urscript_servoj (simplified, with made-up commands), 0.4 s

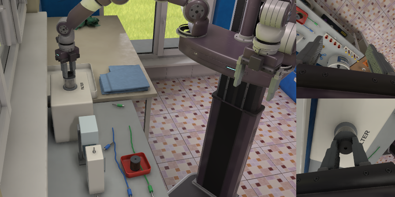R joints 45 64 21 47 0 47 -134, 432 -569 289, 0 -1 -100, -100 2 0, 30. L joints 10 -6 21 117 0 49 -10, 340 235 546, 0 0 -100, 0 100 0, 94. Torso joints 937. Base. Camera 1147 528 1019, -63 -54 -55, -68 73 6
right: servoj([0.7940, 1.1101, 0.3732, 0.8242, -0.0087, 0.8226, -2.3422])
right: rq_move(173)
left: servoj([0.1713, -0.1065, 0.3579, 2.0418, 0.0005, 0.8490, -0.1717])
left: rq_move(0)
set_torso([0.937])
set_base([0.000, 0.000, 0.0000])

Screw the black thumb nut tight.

right: servoj([0.7964, 1.1162, 0.3673, 0.8228, 0.0015, 0.8262, -1.3781])
right: rq_move(189)
